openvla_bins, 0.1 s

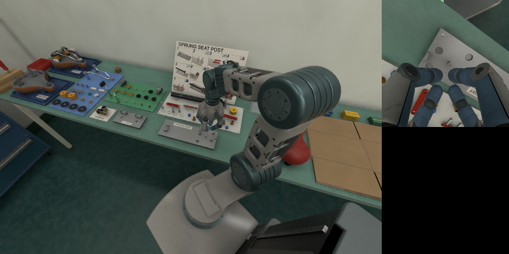R 84 -6 733, 0 61 79, -87 -39 30, 19, tips 0 -19 158, 19 0 157, 0 19 157, -19 0 158. Camera 1465, 0 -61 -79

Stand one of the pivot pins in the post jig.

124 125 131 128 136 138 32 128 128 128 128 128 128 128 128 128 128 128 128
